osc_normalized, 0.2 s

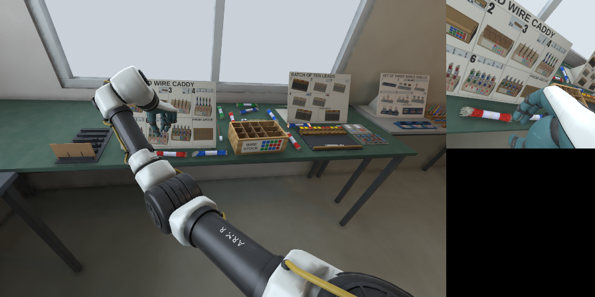R 688 -285 958, -1 0 -100, 50 -87 0, 21, tips 15 29 124, 24 65 125, 6 65 125, -9 40 66, -21 39 59. Base. Head -40 32. Camera 127 -58 1339, 57 -55 -61, -64 -76 9

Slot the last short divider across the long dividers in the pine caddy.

[-0.001, 0.002, 0.001, 0.000, 0.000, 0.000, 0.55, 0.000, 0.000, 0.000, 0.000, 0.000, 0.000, 0.000, 0.000, 0.000, 0.000, 0.000, 0.000, 0.000, 0.000, 0.000, 0.018, -0.019, 0.021, 0.000, 0.000]
